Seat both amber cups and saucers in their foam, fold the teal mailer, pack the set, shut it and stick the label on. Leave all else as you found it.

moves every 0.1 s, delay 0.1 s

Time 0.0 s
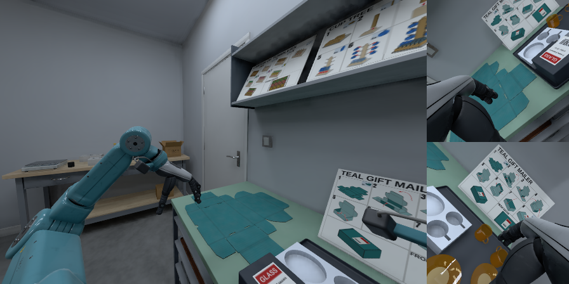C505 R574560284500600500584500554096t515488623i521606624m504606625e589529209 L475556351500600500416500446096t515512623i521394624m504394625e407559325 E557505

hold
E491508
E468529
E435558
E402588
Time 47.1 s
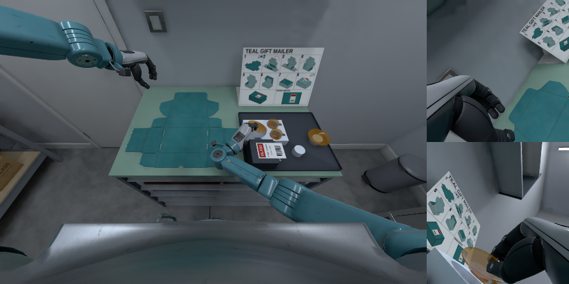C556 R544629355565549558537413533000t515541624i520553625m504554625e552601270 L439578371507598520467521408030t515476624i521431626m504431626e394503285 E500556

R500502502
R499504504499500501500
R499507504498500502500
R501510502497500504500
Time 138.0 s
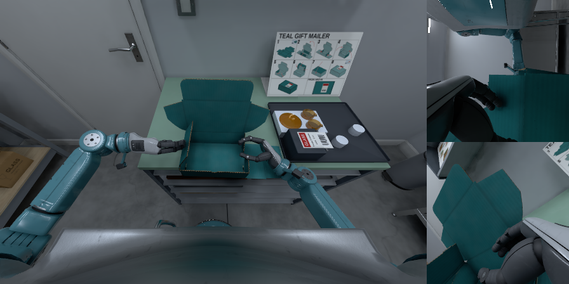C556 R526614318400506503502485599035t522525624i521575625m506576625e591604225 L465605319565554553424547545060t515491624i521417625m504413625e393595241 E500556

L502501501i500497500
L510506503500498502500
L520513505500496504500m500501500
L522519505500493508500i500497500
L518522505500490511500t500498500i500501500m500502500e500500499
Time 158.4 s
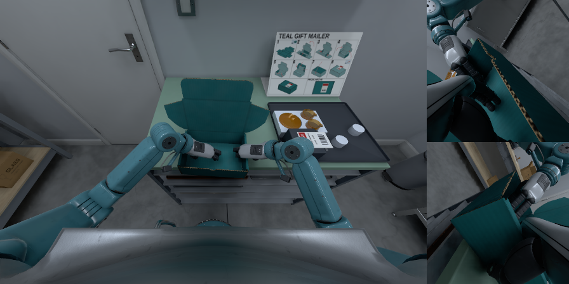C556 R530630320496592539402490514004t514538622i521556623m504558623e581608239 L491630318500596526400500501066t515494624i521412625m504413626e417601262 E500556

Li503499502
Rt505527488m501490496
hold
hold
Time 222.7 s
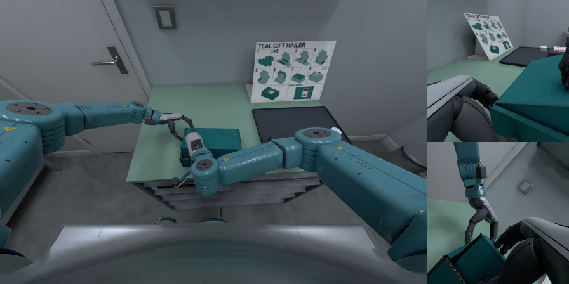C556 R481617321491594533476466591058t516511625i521583625m504584625e563576296 L468631350551577462435506424054t515488624i521419626m504419626e405557297 E500556

R500508498481500495500t500500499i500498500e496494503 L492491506500501500500
R500508498484500496500t499502500i500497500m500496500 L488488505
R499506499488500497500t499499500i499500500m499500500 L486486503i499499500
R499505500491500498500t499496500i500503500m500501500 L484484501
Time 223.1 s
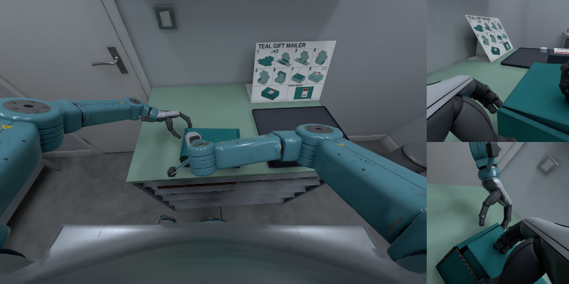C556 R481620319497599510475490596054t515513624i521581625m504583625e562574297 L464628352551577462434506425053t515488624i522420626m504419626e404554297 E500556

R499505500493500498500t500496500 L483484500
R500505500493500498500 L483484499
R499505500494500499500m500501500 L484485499
R499503500496500499500 L490490499
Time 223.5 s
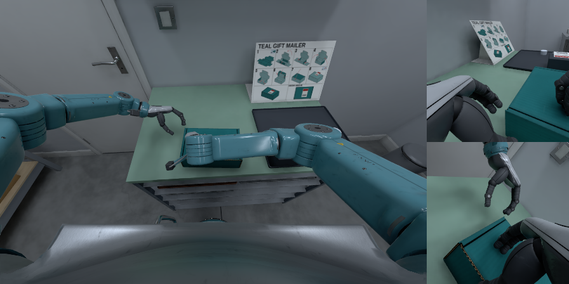C556 R481622319500600499475501597060t515510624i521584625m504585625e560574297 L457621352551577462434506425053t515488624i521419625m504419626e398549295 E500556

R500503500
R500503500
Ri500499500
R500501500 L500497499
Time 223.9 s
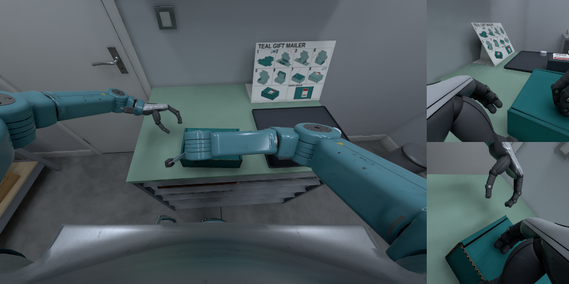C556 R480622319501600497475503597060t515510624i521585625m504585625e560574298 L455619351551577462434506425054t515488624i521419625m504419626e398549295 E500556

R502488500 L501483491
R506475501500500500500t500503500i500497500m501497500 L503469484501500501500t500497501i500503500m500503500
R520473505505500501500t500504500m500499500e522487506 L504472485505500504500t500495500m500502499
R535482508509500502500t501513500i500493500m500496500e538490502 L506485491510500507500t500487499i500508499m500505499
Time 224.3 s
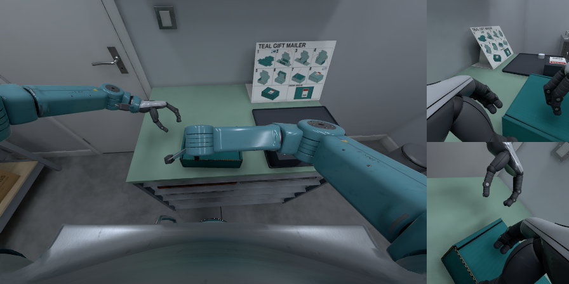C556 R484615320500600500475500597056t515511624i521582625m504583625e564571299 L456610347549580464434507425050t516486625i521421626m504421626e391539291 E500556

R545489512511500503500t500504500i500496500m500496500e549493496 L507494495512500508500t500496500i500504500m500504500
R547491512511500503500t500504500i500495500m500495500e552494490 L508495495513500509500t500496500i500504500m500503500
R547492511511500503500i500497500m500495500e552493486 L507495495513500509500t501487498i500510499m500506499
R547492511511500503500t499503500i500495500m500495500 L508495495513500509500t500497500i500504500m500504500
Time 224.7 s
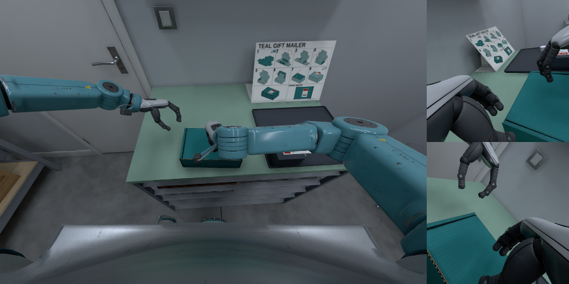C556 R503610325496599516475484595045t516518624i521577625m504579625e585568296 L459608345538590480433512426035t516477624i521428625m504425625e388531288 E500556

R547493512511500503500i500495500m500495500 L509497495513500509500t500498500i500504500m500504500
R547493512512500503500t500504500i500495500m500495500 L509497496513501509500t499500501i500503501m500504501
R547493511512500503500t500504500i500496500m500495500e546488470 L509497495513501509500m500504500
R545493511511500502500t500504500i500495500m500495500 L509496495513500508500i500505500m500505500
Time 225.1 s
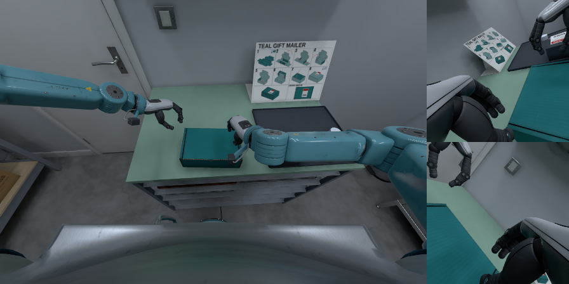C556 R523607331491594532476466591035t515521624i521571625m504572625e606564284 L462607344526597498431517430026t515473624i521434626m504431625e391521289 E500556

R537494509509500502500t500504500i500495500m500495500 L508496497511500506500t500496500i500505500m500505500e509484503
R529496507507500502500t500504500m500496500 L505498498508500505500t500496500m500505500e503495501
R524496506506500502500t500502500m500499500 L502501497506500505500t500496500m500505500e500500500
R521496506505500501500t501511497i500493498m500497499 L503500497505500505500t500493498i500506498m500502499e500500500
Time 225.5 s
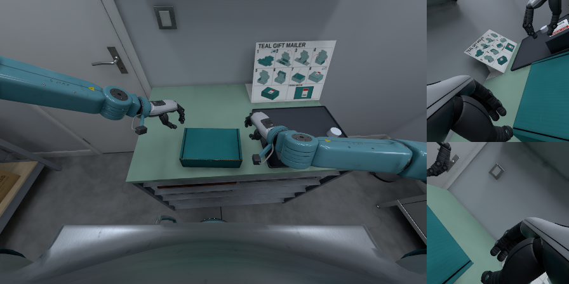C556 R536604334488590543477456587026t515525624i521566625m504567625e618560273 L464606343518598511430521432017t515469624i521438626m505437625e393517290 E500556

R514498503t500501500i501500500m500499500 L503500498503500503500t501485495i500511496m500505498
Rt500505499i500497499m500498499 Lt500499500i500501500m499500500
Rt500509498i500494499m500497499 Lt500496500i500502500m500502500
Rt500498501i500502501m500500501 Lt501493498i500504499m500503499
